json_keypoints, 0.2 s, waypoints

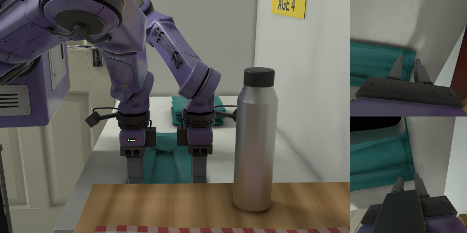R 302 -174 44, 1 0 -100, -11 -99 0, 32. L 436 -185 46, 0 1 -100, -11 -99 -1, 32. Base. Camera 299 -948 425, 11 95 -30, 99 -12 0
{"right": {"points": [301.1, -173.4, 163.9, 304.5, -148.1, 43.8, 299.0, -199.3, 43.9]}, "left": {"points": [435.9, -186.3, 165.6, 433.6, -211.5, 45.4, 439.1, -159.5, 45.7]}, "base": [0.0, 0.0, 0.000]}

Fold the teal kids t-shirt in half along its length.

{"right": {"points": [300.7, -173.7, 153.6, 304.1, -148.5, 33.5, 298.6, -199.7, 33.7]}, "left": {"points": [435.6, -184.9, 154.9, 433.2, -210.0, 34.7, 438.8, -158.1, 35.1]}, "base": [0.1, 0.0, -0.001]}
